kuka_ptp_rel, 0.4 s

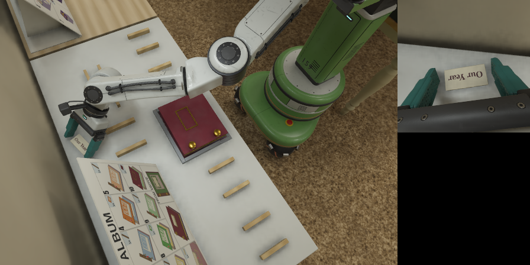R joints -26 72 87 52 -36 -52 120, 1091 13 22, 67 21 -71, 30 -95 0, 88. Torso joints 394. Base. Camera 966 440 773, -26 -34 -90, -87 50 6

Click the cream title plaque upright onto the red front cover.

PTP_REL {A1 -0.10, A2 0.02, A3 0.02, A4 0.14, A5 0.00, A6 -0.05, A7 -0.03}
GRIP(56.2)
